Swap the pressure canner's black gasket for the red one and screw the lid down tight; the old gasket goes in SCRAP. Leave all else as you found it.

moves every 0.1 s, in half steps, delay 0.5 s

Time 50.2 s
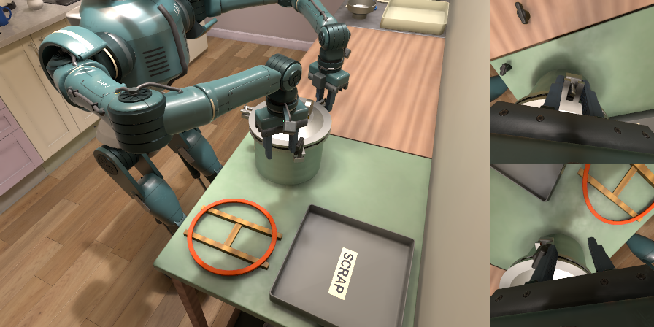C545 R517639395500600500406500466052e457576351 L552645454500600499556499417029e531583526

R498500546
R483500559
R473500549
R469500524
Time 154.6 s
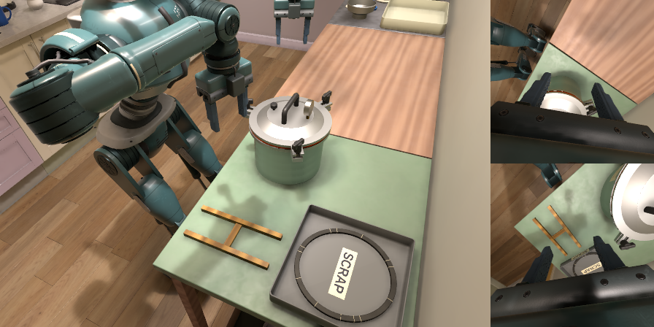C545 R487611395500600500574500567071e435561341 L530610493500600500600500493069e508566564

hold
hold
hold
hold
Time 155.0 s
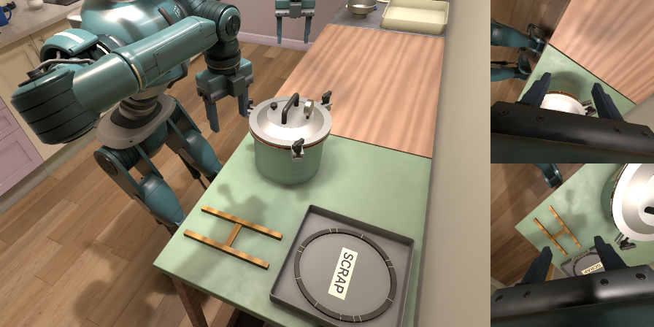C545 R487611395500600500574500567071e435561341 L531610493500600500600500493069e508566564

hold
hold
hold
hold
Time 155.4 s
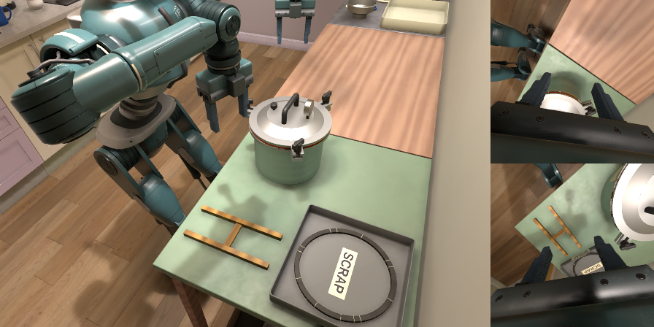C545 R487611395500600500574500567071e435561341 L531610493500600500600500493069e508566564

hold
hold
hold
hold
